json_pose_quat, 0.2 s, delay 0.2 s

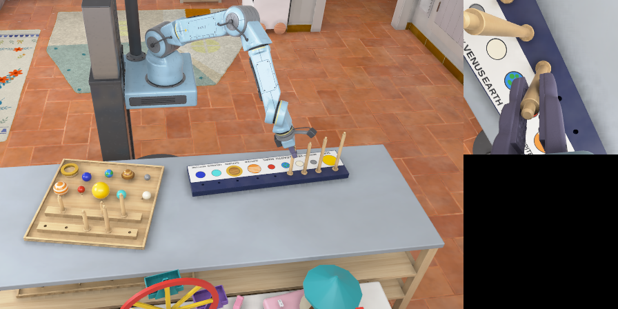R 492 -491 133, 42 -9 -90, -20 -98 0, 11. Camera 27 -1695 1199, 15 75 -65, 99 -15 5
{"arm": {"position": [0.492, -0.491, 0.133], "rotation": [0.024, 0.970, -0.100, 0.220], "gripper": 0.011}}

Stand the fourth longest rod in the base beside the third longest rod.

{"arm": {"position": [0.493, -0.491, 0.122], "rotation": [0.024, 0.971, -0.099, 0.218], "gripper": 0.000}}
